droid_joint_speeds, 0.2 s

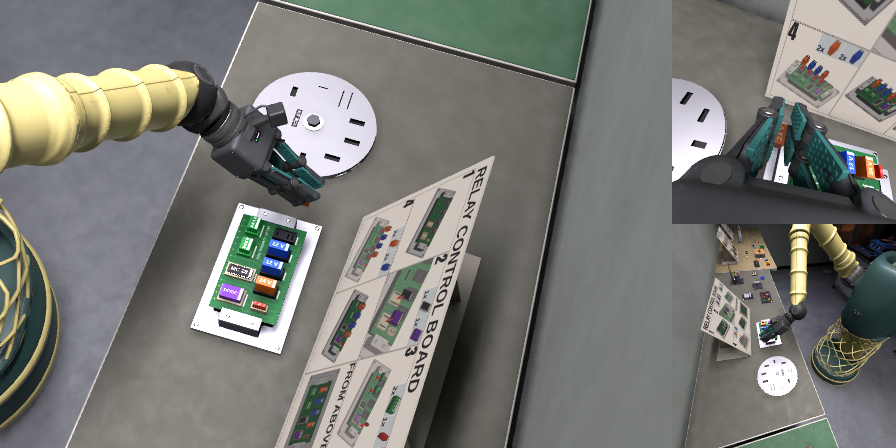R joints 136 19 36 117 61 54 119, 802 -106 104, 73 -18 -66, -24 -97 0, 12. Torso joints 531. Camera 765 -838 1296, 6 49 -87, 100 2 8

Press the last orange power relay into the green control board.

[0.04, 0.18, -0.11, 0.18, -0.20, 0.01, 0.07, 1.00, 0.000]
